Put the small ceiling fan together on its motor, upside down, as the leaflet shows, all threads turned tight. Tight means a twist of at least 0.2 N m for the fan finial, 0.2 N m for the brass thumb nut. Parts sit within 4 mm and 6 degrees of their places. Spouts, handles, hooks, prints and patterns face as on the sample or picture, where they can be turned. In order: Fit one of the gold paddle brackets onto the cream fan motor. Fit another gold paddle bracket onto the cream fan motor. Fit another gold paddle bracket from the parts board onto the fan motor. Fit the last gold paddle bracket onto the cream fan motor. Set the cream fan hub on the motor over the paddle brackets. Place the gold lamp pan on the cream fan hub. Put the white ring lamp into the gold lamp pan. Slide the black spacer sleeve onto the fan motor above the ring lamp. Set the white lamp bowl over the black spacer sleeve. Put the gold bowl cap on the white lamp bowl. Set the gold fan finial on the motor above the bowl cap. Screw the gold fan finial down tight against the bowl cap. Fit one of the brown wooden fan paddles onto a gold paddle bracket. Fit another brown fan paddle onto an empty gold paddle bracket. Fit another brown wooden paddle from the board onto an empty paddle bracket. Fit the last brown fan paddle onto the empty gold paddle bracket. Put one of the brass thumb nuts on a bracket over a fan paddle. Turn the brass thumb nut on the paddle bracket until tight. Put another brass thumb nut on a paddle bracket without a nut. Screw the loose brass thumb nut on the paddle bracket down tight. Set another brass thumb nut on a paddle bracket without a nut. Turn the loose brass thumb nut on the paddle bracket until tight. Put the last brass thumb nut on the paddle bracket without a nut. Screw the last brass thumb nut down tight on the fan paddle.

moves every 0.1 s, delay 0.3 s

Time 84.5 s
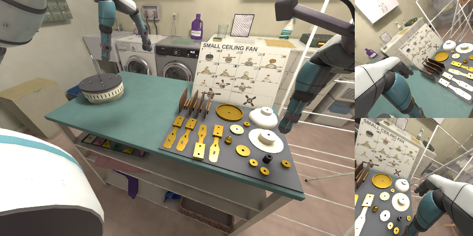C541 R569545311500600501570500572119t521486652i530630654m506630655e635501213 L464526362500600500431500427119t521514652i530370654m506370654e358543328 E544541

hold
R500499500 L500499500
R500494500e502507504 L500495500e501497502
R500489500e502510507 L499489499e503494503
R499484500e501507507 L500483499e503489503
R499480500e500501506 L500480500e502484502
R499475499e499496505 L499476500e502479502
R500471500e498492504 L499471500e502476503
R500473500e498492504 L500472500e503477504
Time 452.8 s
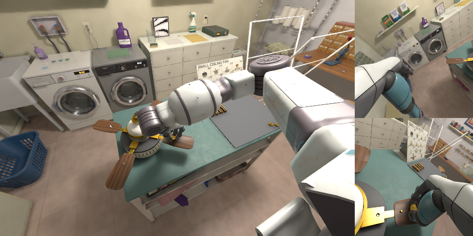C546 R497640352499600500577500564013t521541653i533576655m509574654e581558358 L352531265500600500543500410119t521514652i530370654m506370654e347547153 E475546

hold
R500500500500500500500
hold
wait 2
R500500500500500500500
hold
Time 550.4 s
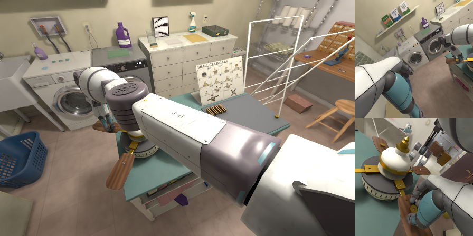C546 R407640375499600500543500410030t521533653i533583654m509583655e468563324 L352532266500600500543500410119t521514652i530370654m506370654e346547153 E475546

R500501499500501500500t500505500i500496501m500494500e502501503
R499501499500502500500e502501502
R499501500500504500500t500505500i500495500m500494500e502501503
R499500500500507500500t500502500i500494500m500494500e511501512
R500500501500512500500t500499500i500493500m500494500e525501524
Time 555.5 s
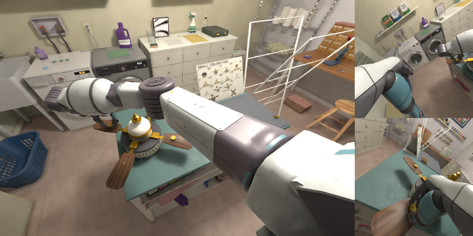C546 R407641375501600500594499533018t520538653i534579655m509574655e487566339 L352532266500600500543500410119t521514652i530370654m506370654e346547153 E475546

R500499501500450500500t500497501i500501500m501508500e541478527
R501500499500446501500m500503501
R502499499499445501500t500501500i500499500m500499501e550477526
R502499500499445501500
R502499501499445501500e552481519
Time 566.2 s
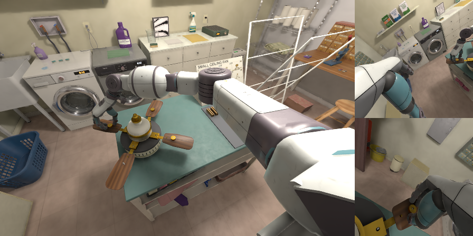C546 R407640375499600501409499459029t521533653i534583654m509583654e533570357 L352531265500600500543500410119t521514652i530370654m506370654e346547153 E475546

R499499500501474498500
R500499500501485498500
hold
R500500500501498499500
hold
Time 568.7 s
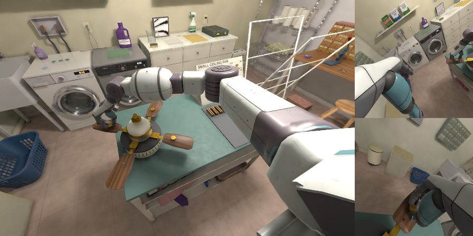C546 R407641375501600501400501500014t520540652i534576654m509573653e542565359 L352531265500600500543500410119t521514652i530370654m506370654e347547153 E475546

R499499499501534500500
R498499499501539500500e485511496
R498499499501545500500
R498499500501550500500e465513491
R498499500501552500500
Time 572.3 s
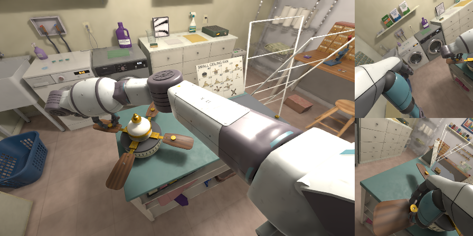C546 R406640375500600500576499565023t520536653i534581654m509580654e493564344 L352532265500600500543500410119t521514652i530370654m506370654e347547153 E475546

R502500499499441500500m500502501
R502499500499441501500t501499501i500502501e555481519
R502500500499442501500t501499501i500501500
R502499501499444501500e546485511
R502500501498452501500
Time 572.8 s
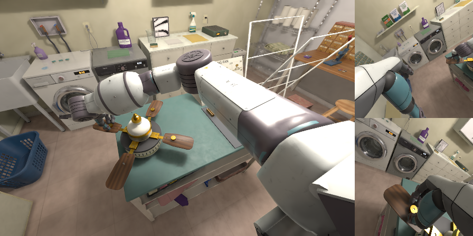C546 R406640374501600501485499599027t521534653i534581655m509582654e517553356 L352531265500600500543500410119t521514652i530370654m506370654e347547153 E475546

R500499502498460501500e520480505
R500500501498464501500
R500499502499467501500e504482501
R500499503499472501500
R499498503499475501500
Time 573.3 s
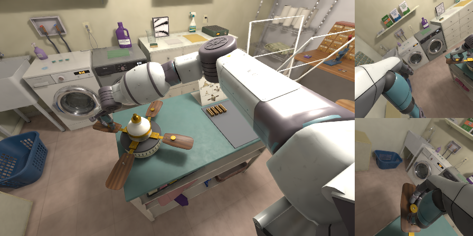C546 R407640374501600501416500554029t522534653i534582655m509583654e535545361 L352531265500600500543500410119t521514652i530370654m506370654e346547153 E475546

R500501502499476500500
R499499502499476500500
R499499501499474500500e506542498
R499500500499471500500e503555495
R500501501499469500500e496557491
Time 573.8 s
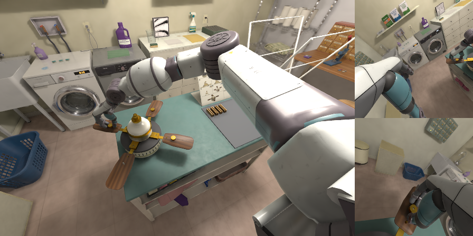C546 R407641375500600502400500508029t522534653i534582655m509583654e537542361 L352532265500600500543500410119t521514652i530370654m506370654e347547153 E475546

R500499501500468501500e486550488
R499499501500463500500e471547484
R500501501500457499500
R499503500500454499500
R498500501500455499500
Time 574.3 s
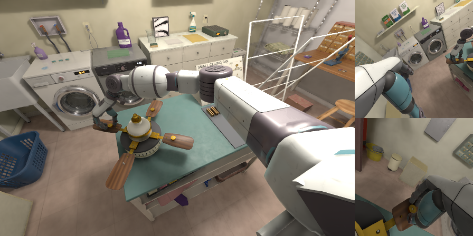C546 R407640375499600501409499458029t522534653i534582655m509583654e536566358 L352532265500600500543500410119t521514652i530370654m506370654e346547153 E475546

R498500499500463498500
R499500499501475498500
R500499500501486498500
hold
R500499500501498499500
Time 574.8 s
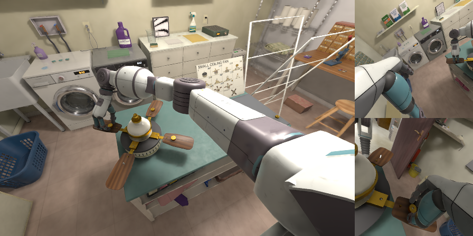C546 R407641375498600499459499409029t522534653i534582655m509583654e512573350 L352532265500600500543500410119t521514652i530370654m506370654e347547153 E475546

hold
R500500501
Rt500503500i500497500m500498500
R501500500t500506500i500494500m500495500
R501500500500501500500
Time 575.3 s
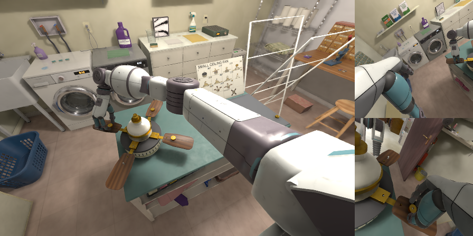C546 R407640375499600500468500405029t522534653i534582655m509583654e506571348 L352531265500600500543500410119t521514652i530370654m506370654e347547153 E475546

R501501500500503500500t500505500i499494500m500495500
R500501500500504500500t500502500i499499500m500495500
R500500500500507500500t500500499m500495500
R500500500500512500500t501506498i499495498m499498499
R501501500500522500500t501515495i499490497m499495497e531504510
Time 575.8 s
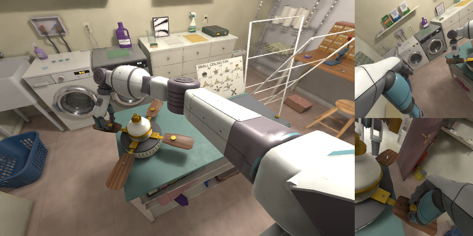C546 R407641375500600500465500406018t521539654i534577655m509577655e506571348 L352531265500600500543500410119t521514652i530370654m506370654e347547153 E475546

R501500501500531500500t502524493i498487496m499492496
R501500501500539501500t503527491i498486495m499490495
R501500500500544501500i497485495e555500516
R500499500500543502500
R500499500500539502500m500491496e540487511
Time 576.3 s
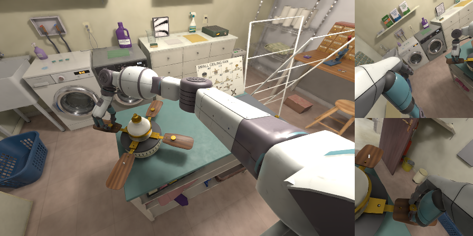C546 R407641375501600501435501424015t521541653i534577655m509575654e518573352 L352532265500600500543500410119t521514652i530370654m506370654e347547153 E475546

R500499500500536502500
R499499500501533501500e522480507
R499500500501532501500e514477507
R499499500500531501500
R499500500500531500500
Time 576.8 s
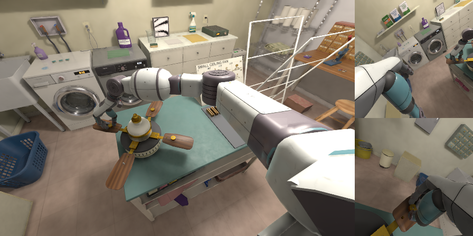C546 R408641375501600501401501484014t521541653i534577655m509574653e539570358 L352532265500600500543500410119t521514652i530370654m506370654e346547153 E475546

R499500500500532500500
R499500500501533500500
R499500500501534501500e493507498
R499500500501539500500
R498500500501545500500
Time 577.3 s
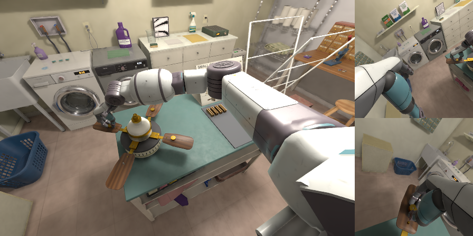C546 R407641375500600500407500538014t521541653i534576655m509574653e543563360 L352532265500600500543500410119t521514652i530370654m506370654e346547153 E475546

R498500501501550499500e464514492
R498500501501553499500
R498499501501554499500e449512486
R498499501501554499500
R498499501501554498500e443513478
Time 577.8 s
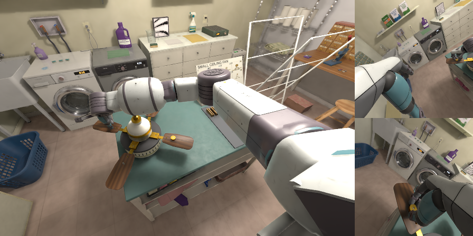C546 R407641374499600500457500591014t521541653i534576655m509574653e535569357 L352531265500600500543500410119t521514652i530370654m506370654e346547153 E475546

R498500501500555498500
R498500501500554498500e442497475
R499500501500554498500e443477479
R499499501500549498500e449473481
R499500501500543498500e457483481
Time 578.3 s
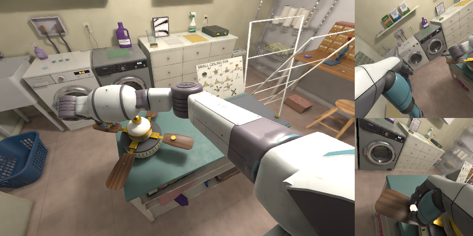C546 R407641375499600500548501588014t519540653i533575655m509575654e510576348 L352531265500600500543500410119t521514652i530370654m506370654e346547153 E475546

R499499501499532498500e469489484
R499499501499521499500t507525491e479491489
R500499500499511499500
R500499500
hold
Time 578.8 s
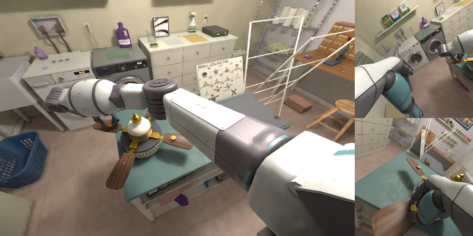C546 R407641375500600500594500534014t519541653i534575655m509575654e489568340 L352531265500600500543500410119t521514652i530370654m506370654e347547153 E475546

hold
R500500500500500500500
hold
hold
hold
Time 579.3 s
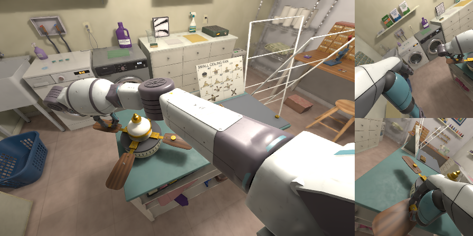C546 R407641375500600500596500528014t520541653i534576655m508575654e486567338 L352531265500600500543500410119t521514652i530370654m506370654e347547153 E475546

Rt505519494i498489496m500493497
R500499501499499499500t502506498i499496499m500497499
R500499501498498499500t500499500i500501500m500501500
R500500501499496500500
R500500500499492500500i500501500m500501500
R501500499499487500500t501500500
R501500499499477499500t500498500i500503500m500502500e516491513
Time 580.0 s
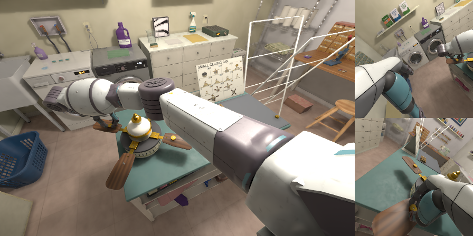C546 R407641375501600501596499529016t520540653i534577655m508576654e486567338 L352531265500600500543500410119t521514652i530370654m506370654e347547153 E475546

R500500499499467500500t501494500i500505500m500506500
R500499499499456500500t501493500m501507500e534482524
R502500499499448500500t501496500m501506500
R502499500500444500500m501501500e548476528
R502500499499443500500m500499500
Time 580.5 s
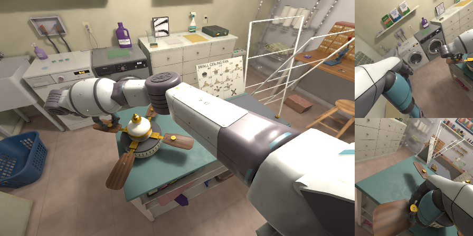C546 R407641375501600500586499552021t520538653i534579655m508578654e493564343 L352532265500600500543500410119t521514652i530370654m506370654e347547153 E475546

R501500500499443501500e553479522
R501500500499443501500
R502499500499443501500e553484516
R502500500498444501500
R501500501498450501500e538488509
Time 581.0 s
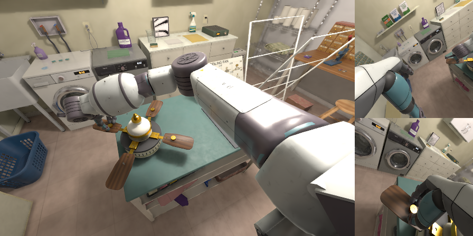C546 R407641374502600501500499600030t521533653i534583655m509583654e516554355 L352531265500600500543500410119t521514652i530370654m506370654e347547153 E475546

R500498502499457502500e525484505
R500499502499462501500e513478503
R500499502498468501500
R500500502498473501500e502488500
R499499502499476501500
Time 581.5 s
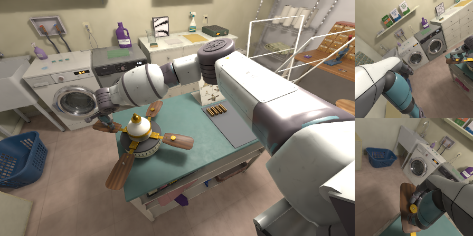C546 R407640374501600502421500562030t521533653i534583655m509583654e535546361 L352531265500600500543500410119t521514652i530370654m506370654e346547153 E475546

R499498502499476501500
R499501501499476500500
R499501502499475500500e507539500
R499499501499474500500e506551497
R501501500499473500500e501554494
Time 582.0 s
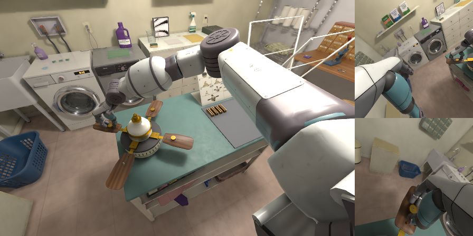C546 R407641375500600502401500516030t521533653i534583655m509583654e537541361 L352532265500600500543500410119t521514652i530370654m506370654e347547153 E475546

R500498501499472501500e492545491
R500500501499468500500
R499502500500463499500
R498500501500459499500
R498502500500453499500
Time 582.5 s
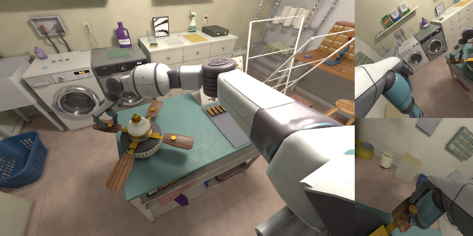C546 R407640375499600501404500471030t521533653i534583655m509583654e538563359 L352531265500600500543500410119t521514652i530370654m506370654e346547153 E475546

R499501500500450499500e431496479
R498500499500453499500
R499499500501460498500
R499500499501471498500
R500499500501482498500
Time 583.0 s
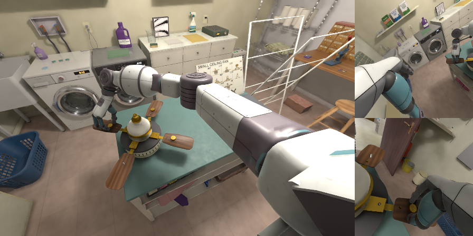C546 R407641375498600500450499414030t521533653i534583655m509583654e515569352 L352531265500600500543500410119t521514652i530370654m506370654e347547153 E475546

R500499501501492498500
R501500501501497498500
hold
R500500500
hold
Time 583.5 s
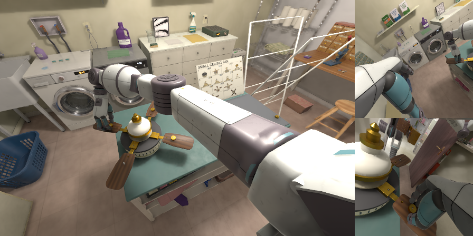C546 R407641375499600499492499400030t521533653i534583655m509583654e494566343 L352532265500600500543500410119t521514652i530370654m506370654e347547153 E475546

hold
R500501499t500501500i500496499m500498500
R500501498500501500500t500504500i500494499m500495500
R500501499500503500500i500494500
R500500500500504500500t500504500i500496500m500495500
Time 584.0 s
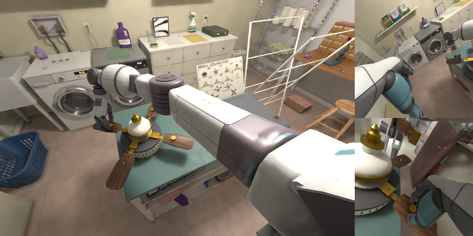C546 R407641375500600500493500400030t521533653i534583655m509583654e493566343 L352532265500600500543500410119t521514652i530370654m506370654e347547153 E475546

R500500500500507500500t500504500i500496500m500495500
R500500500500512500500t500501500i499500500m500495500e521500512
R501500500500522501500t500499500i500501500m500495500
R501500501500532501500i500501500m500495500
R502500501500543501500t501506499i500497499m500499499e564507523
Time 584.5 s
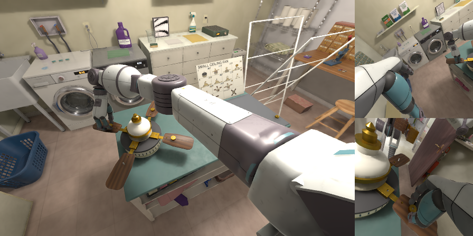C546 R407641375500600500487500401020t521536653i534576655m509577654e496567344 L352532265500600500543500410119t521514652i530370654m506370654e347547153 E475546

R502499501500550501500t502515496i499492498m499495497
R502499501500549502500t503524493i498487496m499491495e564498518
R501499500500545502500t503525492i498486496m499488494e553487516
R501498499500541502500
R501499499500536502500m499488495e531477510
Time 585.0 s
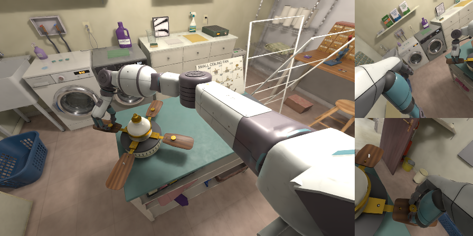C546 R407641375501600501433502425017t521538653i534576655m509574654e521568354 L352531265500600500543500410119t521514652i530370654m506370654e347547153 E475546

R501499499500532502500
R501498499500524501500t506523492
R500499499500516501500
R500499499500508501500
hold
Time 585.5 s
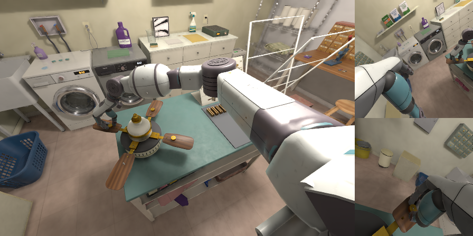C546 R407641375500600501401501485014t519540653i534575655m508572654e539559360 L352531265500600500543500410119t521514652i530370654m506370654e347547153 E475546

R500499499501501500500i497486495m500492496
hold
hold
hold
R499499500500502500500t506527490i496483493m500490495
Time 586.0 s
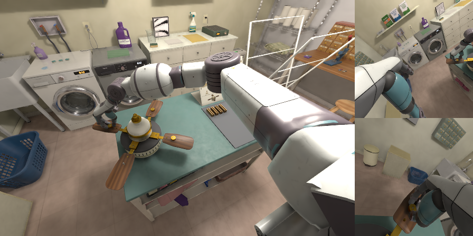C546 R407641375499600501400499500012t520541652i535576655m508571653e541556360 L352531265500600500543500410119t521514652i530370654m506370654e347547153 E475546

R499499500500504500500t506529489i496482493m500489494e498492501
R499498499500508499500t507531489i496480493m500488495e498489501
R499498499500512499500t506528490i497482493m500489495
R499499499500516500500t506521493i497485495m500493497
R500499499501519500500t506525491i497483494m500492496
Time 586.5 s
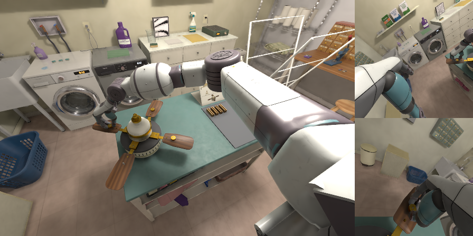C546 R407641374499600501400499504012t520541652i534576655m508570653e541555361 L352531265500600500543500410119t521514652i530370654m506370654e347547153 E475546

R500499499501520500500t506528490i496482494m500490496
R499499499501520500500t506531488i496480492m500489494
R499499499500521500500e497502499
R499499499500521500500t507531488
R499498499501521500500m499489495
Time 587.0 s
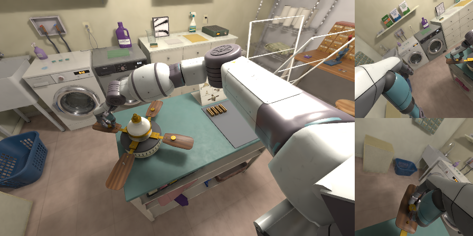C546 R407641374500600501405500530012t520540653i535576655m508570653e541551361 L352531265500600500543500410119t521514652i530370654m506370654e347547153 E475546

R498499499501521500500
R498499499501521500500
R498499500500520500500e487504498
R498499500500520500500
R498498500501521499500
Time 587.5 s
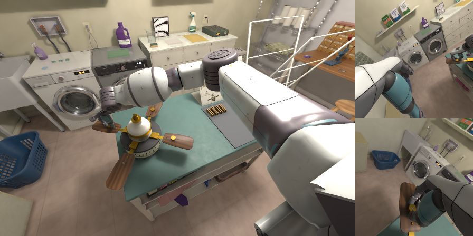C546 R407641374500600500424500565011t520540653i535575655m508569653e539554361 L352531265500600500543500410119t521514652i530370654m506370654e346547153 E475546

R498499500501521499500m500491496
R497499500501521499500e481503496
R497498500501521500500
R497498500501521500500
R497499500500520500500
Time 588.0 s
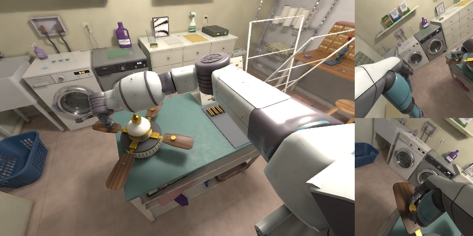C546 R407641374500600500451500587011t520540653i535575655m509569653e533557359 L352531265500600500543500410119t521514652i530370654m506370654e347547153 E475546

R497499500500520499500e478503494
R497499501500521499500t509532488i496480493
R497499501501521499500
R497499500501521500500
R497499500501521500500e478505492
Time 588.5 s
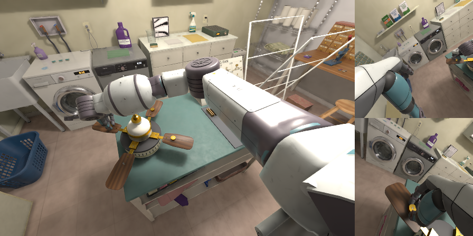C546 R407641374500600500485500599012t519540653i535575655m509569653e524559357 L352531265500600500543500410119t521514652i530370654m506370654e346547153 E475546

R497499501500521500500
R497499501500521499500
R497499501500521499500
R496499500500520499500t509532488i495479492
R497499500500520500500e478504490
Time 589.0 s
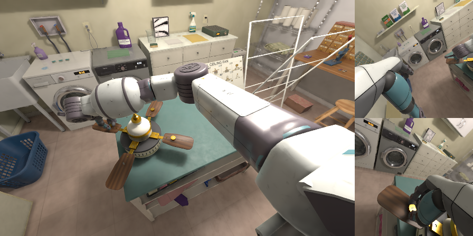C546 R407641374500600500521500598011t519540653i535574655m509569654e514562354 L352531265500600500543500410119t521514652i530370654m506370654e346547153 E475546

R497499500500521500500
R497499501500521499500
R497499501500521499500
R497499501500521500500t511532488i495479491e479502489
R497499501500521500500e479493490
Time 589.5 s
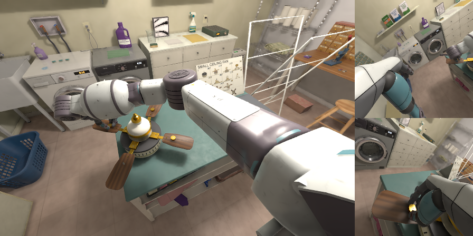C546 R407641374500600500554500584011t519540653i535575655m509570654e505566349 L352531265500600500543500410119t521514652i530370654m506370654e346547153 E475546

R497499501500520500500
R497499501500520500500
R497499501500521500500e481503488
R497499501500521500500
R498499501500518499500
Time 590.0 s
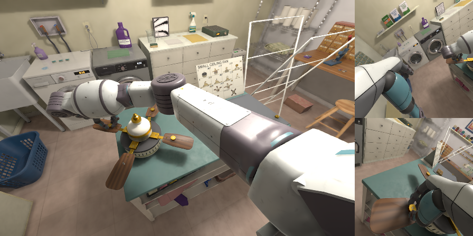C546 R407641374500600500580500560011t519541653i535575655m509570654e495567344 L352531265500600500543500410119t521514652i530370654m506370654e346547153 E475546

R498499502500515500500t512531487i494477490e485498491
R498499501500511500500
R498498501500508500500e493494497
hold
hold
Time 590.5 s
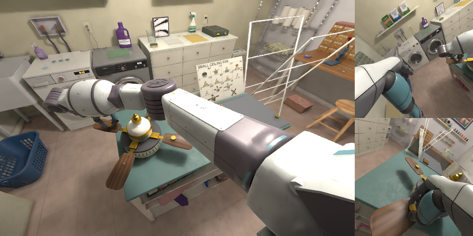C546 R407641374501600500595499533012t519541653i534576655m509571654e488568339 L352531265500600500543500410119t521514652i530370654m506370654e347547153 E475546

hold
R499499501
hold
R500500500500500500500
hold
hold
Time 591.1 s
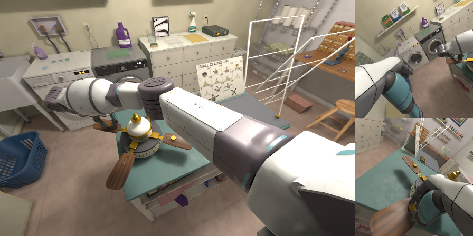C546 R407641374501600500596499528012t519541652i533576655m509570654e486567338 L352531265500600500543500410119t521514652i530370654m506370654e347547153 E475546

Rt513531488i497477491m499491496
R500500500500500500500
hold
hold
hold
R500500500500500500500
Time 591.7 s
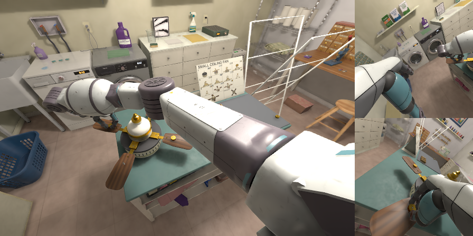C546 R407641374501600501596499529011t520541653i534576655m509569654e487567338 L352531265500600500543500410119t521514652i530370654m506370654e347547153 E475546

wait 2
Ri496476490m500494497
Rt509525491i497480493m500495498
Rt504510497i499492497m500498499
Rt500499500i499500500m499500500
Ri499501500m500501500
Ri499501500
Rt501500500i500501500m500501500
Rt501498500i500502500m500503500
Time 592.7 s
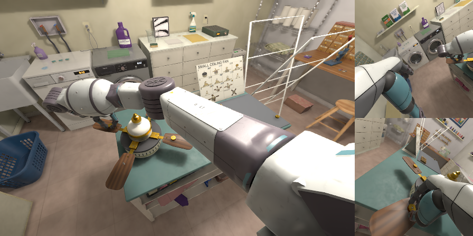C546 R407641374501600501595498530013t520539653i534577655m508569654e487567338 L352531265500600500543500410119t521514652i530370654m506370654e347547153 E475546

Rt501494500i500506499m500510500
Rt502492500i499507499m500515500
Rt501494500i500504499m501513500
Ri500501500m501505501
Ri500498500
Rt500501500m500499501
